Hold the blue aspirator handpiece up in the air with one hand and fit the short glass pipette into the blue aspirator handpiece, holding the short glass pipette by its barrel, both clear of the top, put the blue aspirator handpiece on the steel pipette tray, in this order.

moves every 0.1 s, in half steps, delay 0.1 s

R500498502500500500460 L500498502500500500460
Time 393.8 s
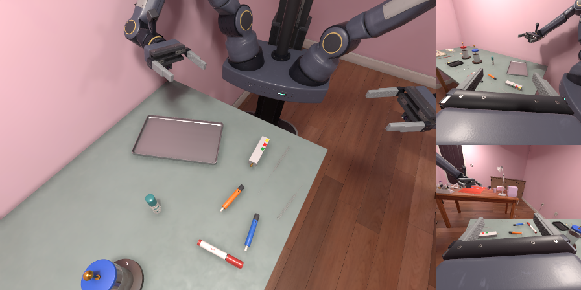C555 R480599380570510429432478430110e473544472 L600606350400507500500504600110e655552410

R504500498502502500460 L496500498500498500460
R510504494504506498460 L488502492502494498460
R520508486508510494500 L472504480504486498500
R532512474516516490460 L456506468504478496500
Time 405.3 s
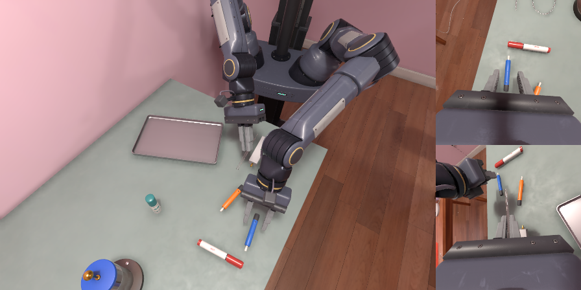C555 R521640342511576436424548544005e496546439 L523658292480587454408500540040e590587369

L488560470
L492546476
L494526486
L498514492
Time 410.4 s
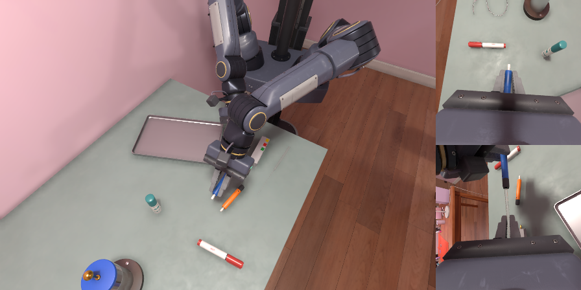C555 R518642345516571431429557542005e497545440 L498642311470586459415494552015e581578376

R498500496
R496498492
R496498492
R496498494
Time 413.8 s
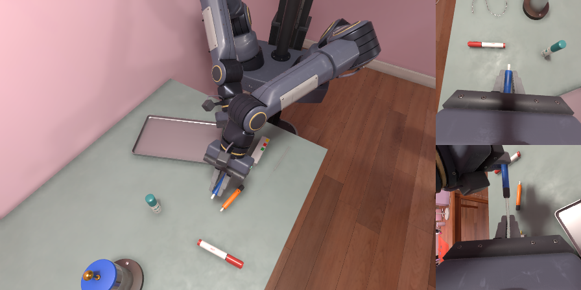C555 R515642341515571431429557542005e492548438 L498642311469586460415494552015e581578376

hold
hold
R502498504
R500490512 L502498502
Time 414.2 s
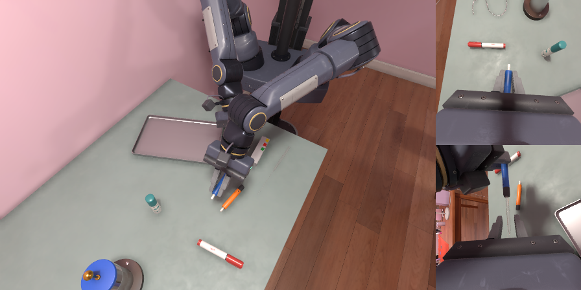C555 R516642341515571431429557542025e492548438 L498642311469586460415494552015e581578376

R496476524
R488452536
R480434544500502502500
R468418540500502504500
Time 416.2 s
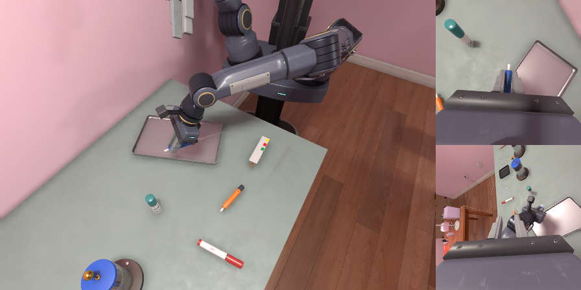C555 R481565365500571429428549549025e484537484 L458650355451586486469498595015e562588383

L433512585498538498500
L433514583498538500500
L437518577498534500500
L449534564500528500500
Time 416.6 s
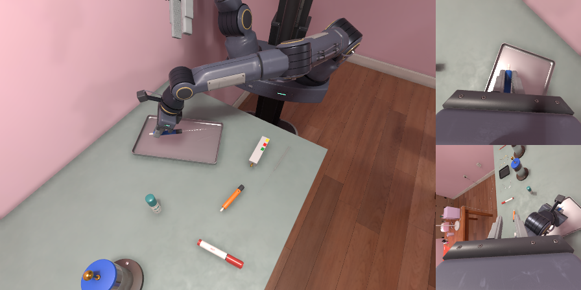C555 R481565365499571429428549550025e484537484 L442654375450587500499500600015e549598392

L462550550500522500500
L480556528498512500500
L494550512
L502538502
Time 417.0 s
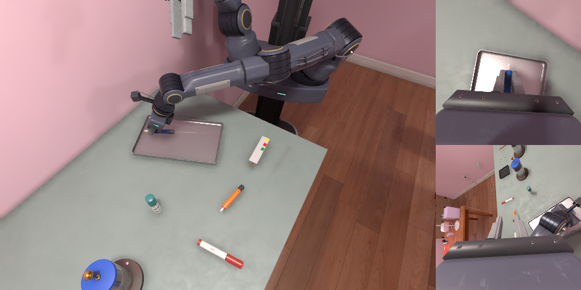C555 R481565365499571429428549550025e484537484 L437665380451587503507500600015e542607398

L502522500500500502500
L502508502
L504500502500500500500
hold
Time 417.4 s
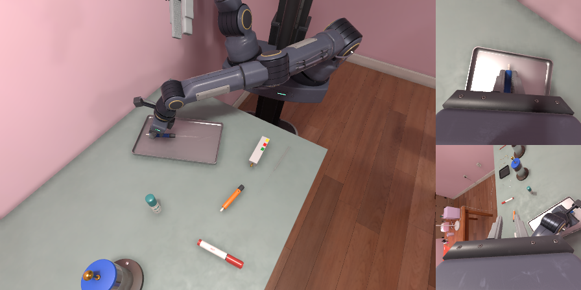C555 R481565365499571429428549549025e484537484 L437668380450587503507500600015e542609398

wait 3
R504498502 L504498500
R506496502
hold
R504498500
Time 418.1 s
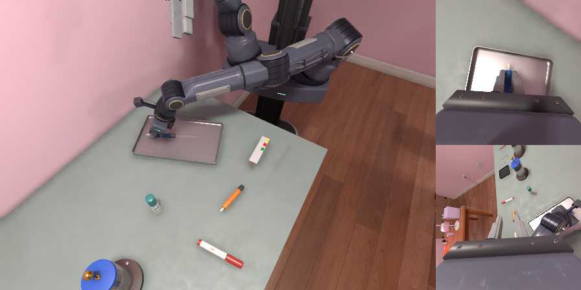C555 R481565365499571429428549549025e484537484 L438668380451587503507500600015e542609398

hold
hold
hold
L504502502
L504506500
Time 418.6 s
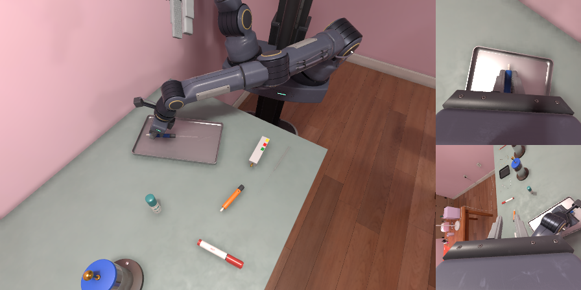C555 R481565365499571429428549549025e484537484 L438668380450587503507500600015e542609398

L504506500
L502504502
L502506502
L504498502
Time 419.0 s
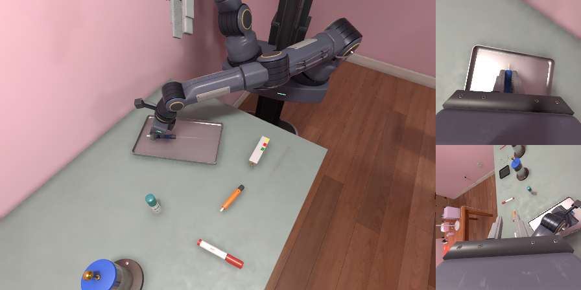C555 R481565365499571429428549549025e484537484 L438670380450587503507500600015e542610398

hold
hold
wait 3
L502498502500500500526
hold
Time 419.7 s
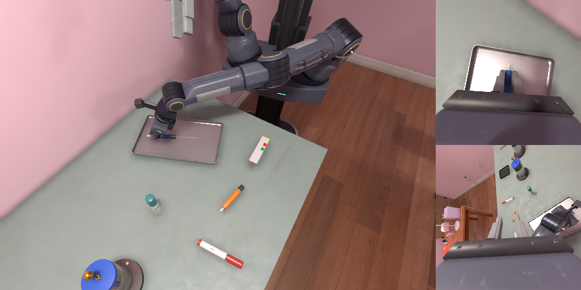C555 R481565365499571429428549549025e484537484 L438670380450587503507500600015e542610398

hold
hold
hold
hold
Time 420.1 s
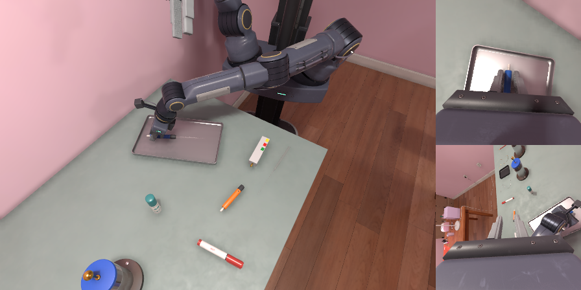C555 R481565365499571429428549549025e484537484 L438670380451587503507500600037e542610398

L504496500
L506488500
L510478500
L516458500
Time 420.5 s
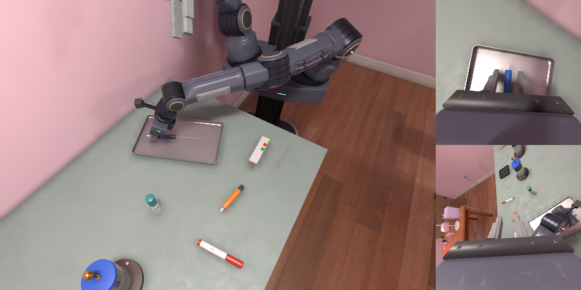C555 R481565365499571429428549549025e484537484 L438668380451587503507500600041e543608396

L524438502
L530424500
L534420500
L530436500
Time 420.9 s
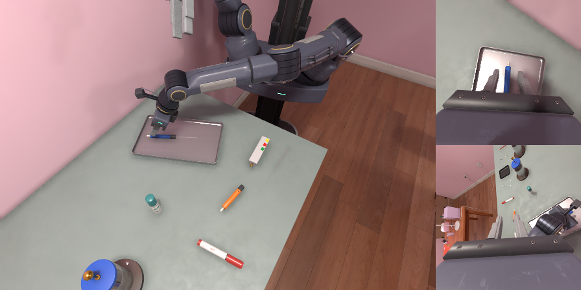C555 R481565365500571429428549549025e484537484 L443655379450587503506500600041e551596390

L520458500
L512476500
hold
hold
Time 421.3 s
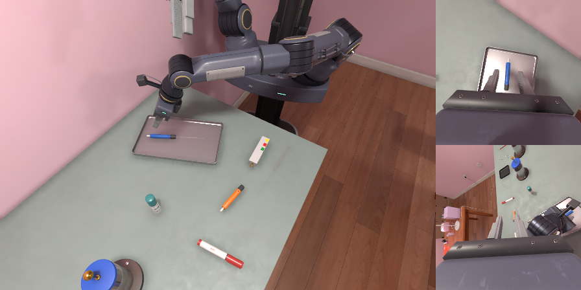C555 R481565365499571429428549549025e484537484 L446647379450587503507500600041e553592389

hold
hold
hold
hold
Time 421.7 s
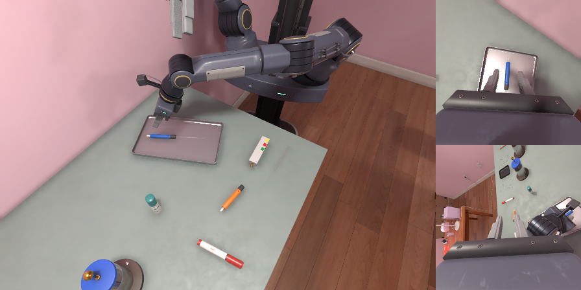C555 R481565365499571429428549549025e484537484 L446647379450587503507500600041e553592389

hold
hold
hold
hold
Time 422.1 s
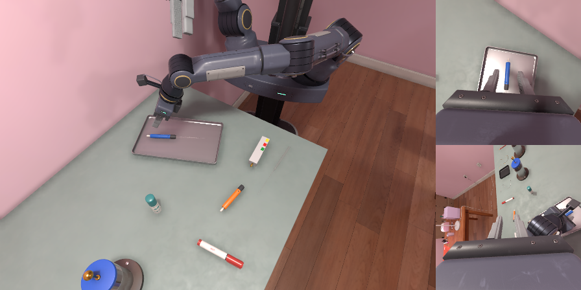C555 R481565365499571429428549549025e484537484 L446647379451587503507500600041e553592389

done
